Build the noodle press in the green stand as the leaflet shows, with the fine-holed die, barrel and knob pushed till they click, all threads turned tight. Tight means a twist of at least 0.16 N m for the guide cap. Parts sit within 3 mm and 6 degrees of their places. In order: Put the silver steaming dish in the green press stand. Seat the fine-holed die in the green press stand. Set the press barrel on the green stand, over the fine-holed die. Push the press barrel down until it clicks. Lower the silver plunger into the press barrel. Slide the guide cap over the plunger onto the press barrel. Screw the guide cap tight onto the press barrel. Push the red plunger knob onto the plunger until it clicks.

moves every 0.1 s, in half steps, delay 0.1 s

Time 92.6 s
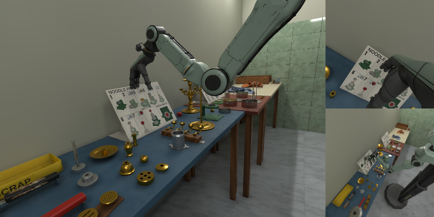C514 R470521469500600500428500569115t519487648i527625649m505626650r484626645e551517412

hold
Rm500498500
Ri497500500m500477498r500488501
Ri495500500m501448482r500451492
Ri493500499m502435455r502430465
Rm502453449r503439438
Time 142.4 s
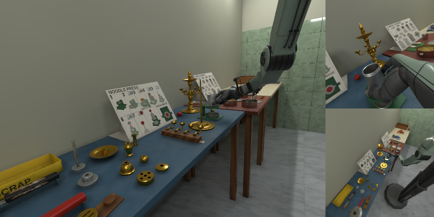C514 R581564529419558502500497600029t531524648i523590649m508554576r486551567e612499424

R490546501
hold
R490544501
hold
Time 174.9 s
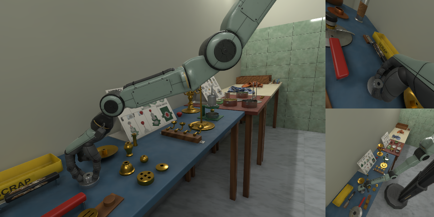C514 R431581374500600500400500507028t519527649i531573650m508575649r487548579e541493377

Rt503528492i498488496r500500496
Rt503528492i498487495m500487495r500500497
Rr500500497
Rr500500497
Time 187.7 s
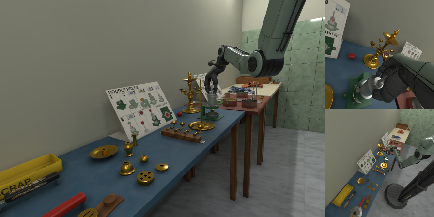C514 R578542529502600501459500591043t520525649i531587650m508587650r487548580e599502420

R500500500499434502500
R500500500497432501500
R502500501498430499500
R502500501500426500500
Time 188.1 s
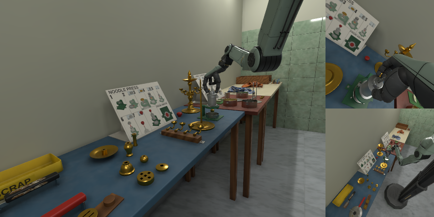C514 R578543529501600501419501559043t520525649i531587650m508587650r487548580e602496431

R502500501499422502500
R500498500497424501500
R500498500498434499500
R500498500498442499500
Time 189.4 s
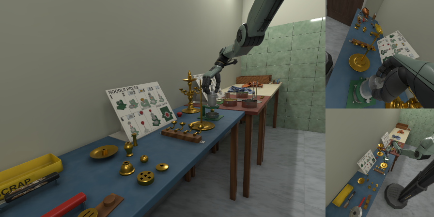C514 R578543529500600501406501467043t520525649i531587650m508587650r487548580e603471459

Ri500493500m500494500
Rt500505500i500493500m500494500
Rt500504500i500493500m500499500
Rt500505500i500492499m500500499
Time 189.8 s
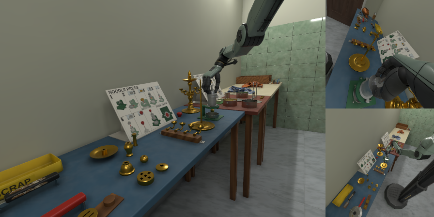C514 R578543529500600501406500467031t520531649i531580651m508581651r487548580e603471459

R503502499t500502500i499496499m500496499
Rt500508498i499494498m499493498r500501498
Rt501513496i498492497m499491497r500500496
Rt501516496i499491497m500491497
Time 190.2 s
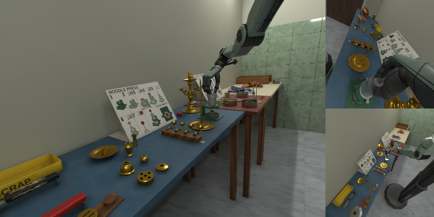C514 R578543529500600501406500467028t519532649i531578651m508580650r487549579e603472459

R502502501501510498500i499490497m500491497r500500496
R502502501500532500500t502516496r500500497
R502502501500548500500r500500497
R500502500500554500500r500501497
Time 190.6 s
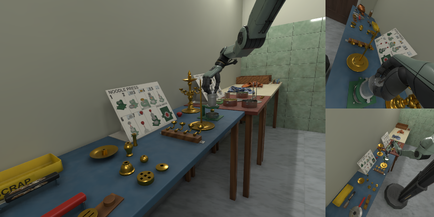C514 R578543529500600501402500482027t519532649i532577650m508579650r487548574e604479452

R500502500500546500500
R501500498500534500500r500501497
R501500498501528498500
R500500500501526498500r500501497
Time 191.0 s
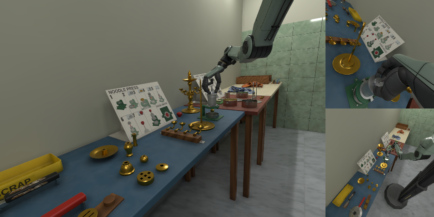C514 R578544529500600501401500513027t519533648i532577650m508579650r487550570e604488443

R500500500500524500500
R503500499500524500500
R503500499500526500500r500502499
R500500500500526500500
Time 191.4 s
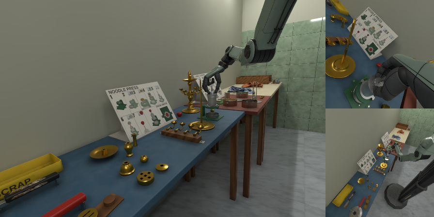C514 R578543529501600501405500532027t519533648i532577650m508579650r487550568e604492437

R500500500500524500500
R501500498500524500500
R500500500500524500500
R500500500501524498500
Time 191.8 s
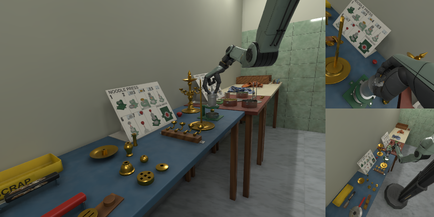C514 R578544529500600500413500549027t519533648i532577650m508579650r486552567e603496432

R501500498501524498500
R500500500500524500500
R500502500500524500500t503516496i497490497
R501500498500524500500
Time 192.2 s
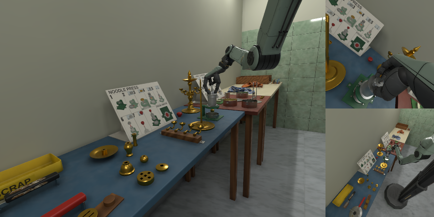C514 R578544529501600501424500564027t519532649i532577650m508579650r486552567e602499427

R501500498500530500500
R500502500500546500500
R500502500498560499500
R501502498498564499500
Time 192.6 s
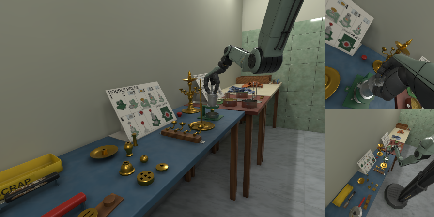C514 R578544529500600500446500584027t520532649i531577650m508579650r486552567e599502420

R499502497500564500500
R499502497501564498500
R498502499499562497500
R498502499498562499500
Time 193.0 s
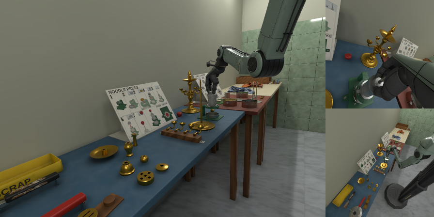C514 R578544529500600500492500600027t520532649i531577650m508579650r486552567e595504415

R499502497500564500500
R499502497500564500500
R498502499498564499500
R498502499498568499500
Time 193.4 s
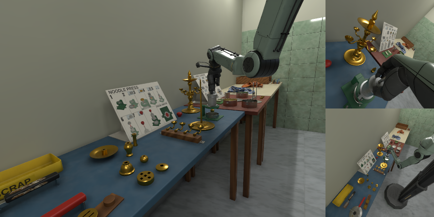C514 R578544529500600500540500592027t520532649i531577650m508579650r486552567e590503418

R498502499498570499500
R498502499498572499500
R498502499497576501500
R498502499497576501500
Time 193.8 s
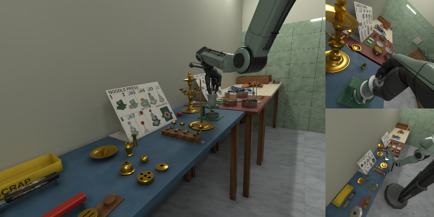C514 R578544529499600501582500558027t520532649i531577650m508579650r486552567e583496428

R498502499498574499500
R498502499497572501500
R498502499497566501500
R498502499497556501500
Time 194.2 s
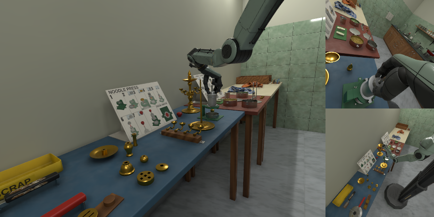C514 R578544529499600501600501506027t520532649i531577650m508579650r486552567e577484443

R497502501497550501500
R497502501497548501500
R498502499497540501500
R498502499499522502500
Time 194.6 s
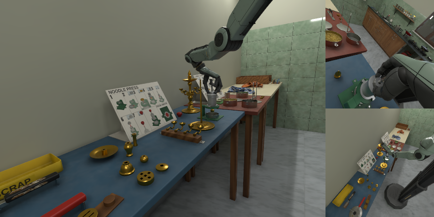C514 R578544529500600501595500468027t520532649i531577650m508579650r486552567e574470455

hold
R498502499499500502500
hold
hold
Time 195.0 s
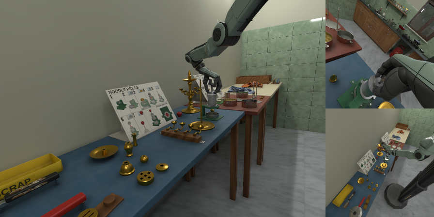C514 R578544529500600500593501462027t520532649i531577650m508579650r486552567e574469456

R498500499499498502500t501511498i499494499m500495499
R498498499499496502500t500502500i500499500m500499500
R498496499500492500500t500499500i500501500m500501500
R498494499500486500500
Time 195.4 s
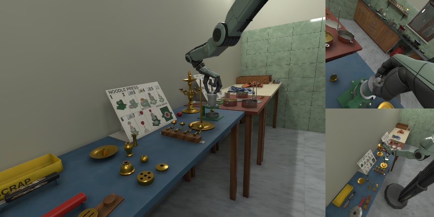C514 R578544529499600500593501464028t520531649i531578651m508579650r486552567e575471455

R497496501500472500500t500499499i500500499m500501499
R498498499500456500500t500499500i500500499
R498498499502444501500t500496500i500503500m500503500
R500500500503438499500t499493500i499508500m500507500r500498504
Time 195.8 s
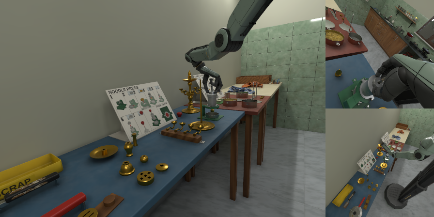C514 R578543529499600499599501490032t520530649i531581650m508581650r486552567e576482445

R501500498501436498500t499496500i499508500m500507500r500497508
R501502498500430500500i500504500m500503500r500497508
R500502500500424500500r500499507
R501500498503422499500r500499505
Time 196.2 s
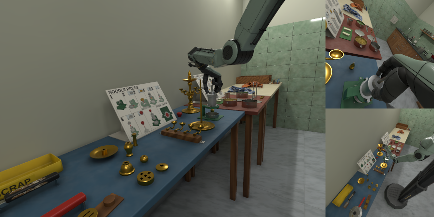C514 R578543529499600499591501541044t520525649i531588650m508588650r487549575e582495431

R501500498502424501500i500499500
R501502498500426500500
R500502500502428501500
R500502500502432501500
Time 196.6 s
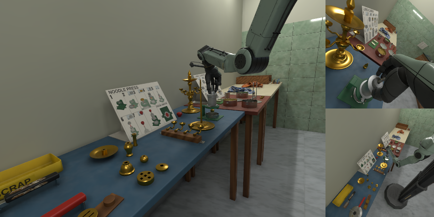C514 R578543529501600499553501585043t520525649i531587650m508587650r487548579e589502419

R500500500502436501500
R500500500499436502500
R503502499499438502500
R502500501502438501500
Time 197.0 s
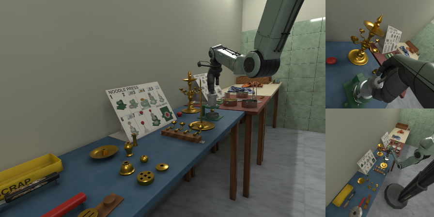C514 R578543529501600499506501600043t520525649i531587650m508587650r487548579e595504416

R500502500500438500500
R500502500499438502500
R502500501499436502500
R502500501499436502500
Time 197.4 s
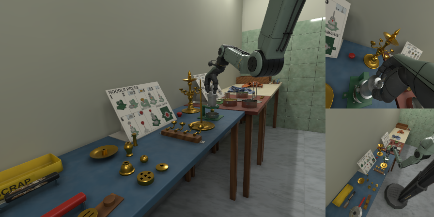C514 R578543529501600501459500591043t520525649i531587650m508587650r487548579e599502420

R502500501499434502500
R500500500497430501500
R500500500497430501500
R502500501500428500500
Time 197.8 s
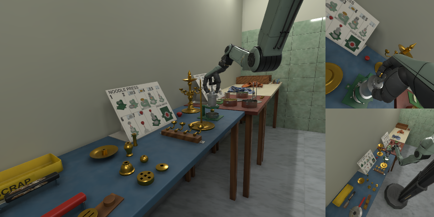C514 R578543529501600501419501558043t520525649i531587650m508587650r487548579e602496431

R502500501500424500500
R500498500497426501500
R500498500497436501500
R500500500498444499500
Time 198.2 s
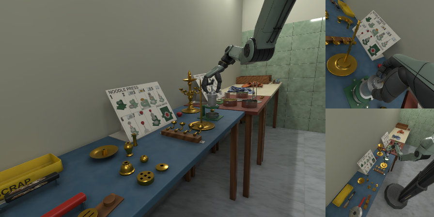C514 R578543529500600502400500507043t520525649i531587650m508587650r487548579e604484447

R500500500498446499500
R500500500500452500500
R500502500500470500500
R500506500498486499500
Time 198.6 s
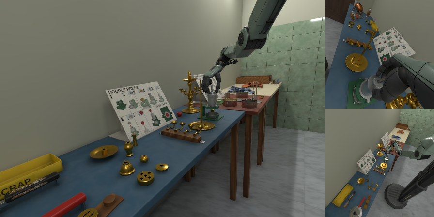C514 R578543529500600502405500469043t520525649i531587650m508587650r487548579e603472458

hold
hold
hold
Rt500503500i500497500m500497500
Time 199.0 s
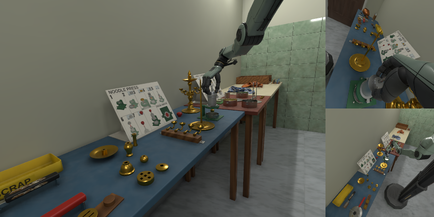C514 R578544529500600501406501466043t520525649i531587650m508587650r487548579e603470459

Rt500505500i500494500m500495500
Rt500505500i500494500m500495500
Rt500504500i500494500m500495500
Rt500504500i500494500m500495500
Rt500499500i500498500m500495500
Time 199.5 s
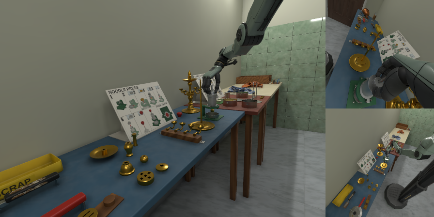C514 R578544529500600501406500466031t520530649i531580651m508580650r487548579e603470459

Rt500502499i500497499m500499499
Rt500508498i499495498m500497498r500500498
Rt501515497i499492498m500495498r500500496
Rt501516497i499491498m500494498
R500500500503506499500m500493498r500500496
R500500500501526498500i499490497r500500497
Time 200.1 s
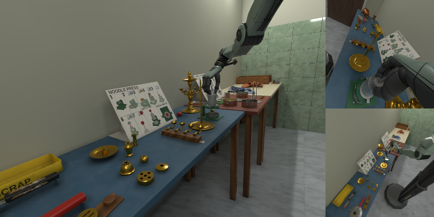C514 R578544529500600501406501467028t520532649i531579650m508580650r487548576e603472458

R500500500500544500500r500500497
R500500500500552500500r500501497
R500500500502558501500
R501502498502566501500t503515496i498492498r500501497
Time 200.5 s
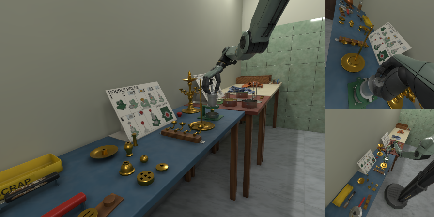C514 R578544529501600501400501500028t519532649i532578650m508579650r487549572e604485446

R501500498500572500500
R498500499500574500500r500501497
R498502499500572500500
R499502497500572500500
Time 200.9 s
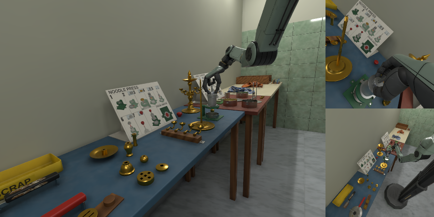C514 R578544529501600500415501552028t519532648i532578650m508579650r487550568e602497430

R498502499500568500500r500502499
R498502499500566500500
R498502499501564498500
R498502499501564498500
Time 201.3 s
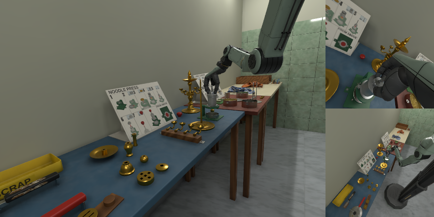C514 R578544529500600500452500588028t519532648i532578650m508579650r487552567e599503419

R498502499500564500500
R498502499498562499500t504515496m500492497
R498502499498562499500
R498502499498564499500
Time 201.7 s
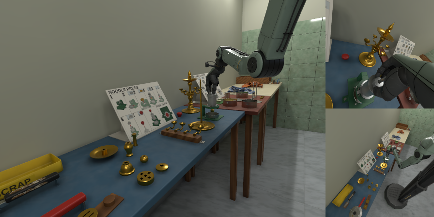C514 R578544529500600500499500600028t519532648i532578650m508579650r487552567e594504415

R498502499499562497500
R498502499499564497500
R497502501498566499500
R497502501498568499500
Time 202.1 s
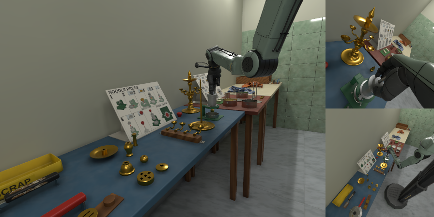C514 R578544529500600500546500589028t519532648i532578650m508579650r487552567e589502419

R497502501498572499500
R497502501496576498500
R499502502496576500500
R499502502497574501500t505515497i498491498
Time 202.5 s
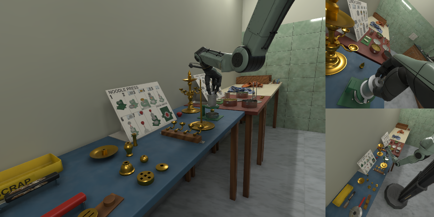C514 R578544529499600501586500550028t519532648i531578650m508579650r487552567e582495431

R498502499498574499500
R498502499496570498500
R499502502496560500500
R499502502496550503500
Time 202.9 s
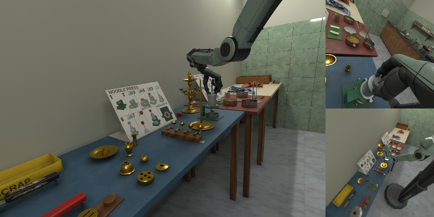C514 R578544529500600501600500499028t521532649i531578650m508579649r487552567e576482445

R498502499497546501500
R498502499497546501500
R500502500497532501500
hold
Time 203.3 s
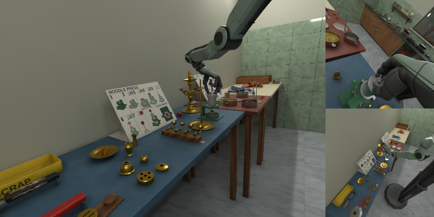C514 R578544529500600501594501465027t521532649i531578650m508579649r487552567e574470456

R498502499496502503500
Rt502515496m500493498
hold
Rt501514497i499493498m500494498
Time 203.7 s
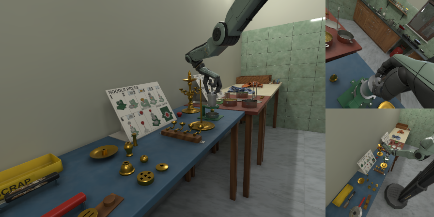C514 R578544529499600501593501462027t521532649i531578650m508579650r487552567e574469457

R498500499500498500500t501506499i499497499m500497499
R498498499500496500500t501500500i500501500m500500499
R500496500499494502500t500499500m500501500
R500494500499490502500t500499500
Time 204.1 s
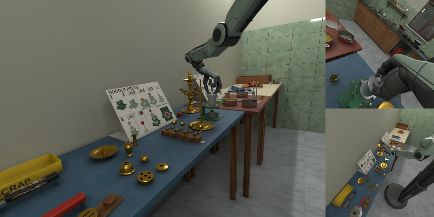C514 R578544529499600501593501464030t522531649i531580650m508580650r487552567e575471455

R500494500500476500500t500499500i500501500m500501500
R498498499500460500500t500498500i500502500m500502500
R496500498500446500500t499494500i500506500m500506500r500499502
R499500497501438498500i500506500r500498506
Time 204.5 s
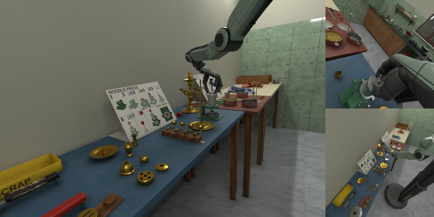C514 R578543529498600500599501487034t522529649i531581650m508582650r487552567e576481446

R501502498501436498500t498497500
R501502498500434500500r500499506
R501500498500426500500r500499506
R501500498503422499500r500499506
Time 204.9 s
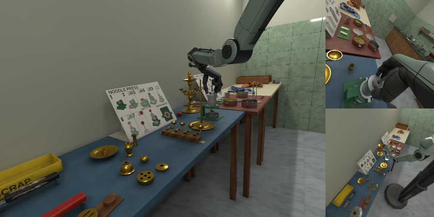C514 R578543529499600499593501537043t520525649i531587650m508587650r487550574e581494431

R501500498503424499500r500499504
R501502498500428500500
R500502500500430500500
R500502500502432501500
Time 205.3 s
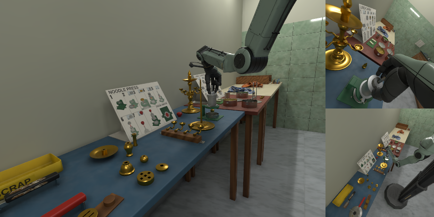C514 R578543529501600499558500582043t520525649i531587650m508587650r487549579e588502420

R500500500501434503500
R500500500501436503500
R502502501501436503500r500500501
R502502501499438502500
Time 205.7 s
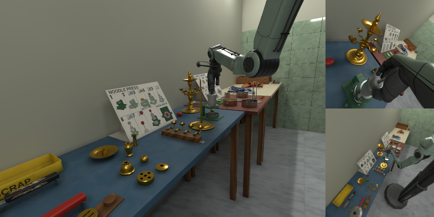C514 R578543528501600500510500599043t520525649i531587650m508587650r487549579e594504415

R500502500500438500500
R500500500500436500500
R500500500499436502500
R502500501499436502500
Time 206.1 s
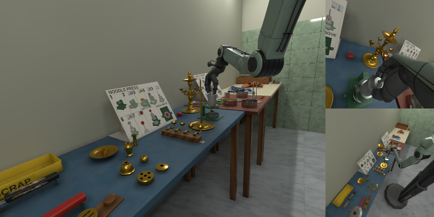C514 R578543529502600500462500593043t520525649i531587650m508587650r487549580e598503419

R502500501499436502500
R501500503499432502500
R500500500499430502500
R500500500498428499500
